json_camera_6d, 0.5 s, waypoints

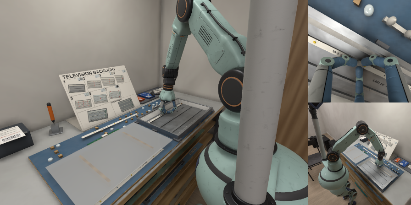R 71 64 977, -6 94 34, 64 -23 73, 12, tips 0 -14 130, 12 6 132, -12 6 132. Base. Camera 440, 1 -93 -37
{"arm": {"position": [0.071, 0.064, 0.977], "rotation": [-0.763, -0.265, 0.589, 0.643, -0.226, 0.732], "gripper": 0.012, "thumb": [0.000, -0.014, 0.130], "index": [0.012, 0.006, 0.132], "middle": [-0.012, 0.006, 0.132]}, "base": [0.000, 0.000, 0.000]}

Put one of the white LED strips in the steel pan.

{"arm": {"position": [0.071, 0.065, 0.977], "rotation": [-0.763, -0.264, 0.589, 0.643, -0.226, 0.732], "gripper": 0.023, "thumb": [0.000, -0.020, 0.134], "index": [0.017, 0.011, 0.133], "middle": [-0.016, 0.009, 0.133]}, "base": [0.000, 0.000, 0.000]}
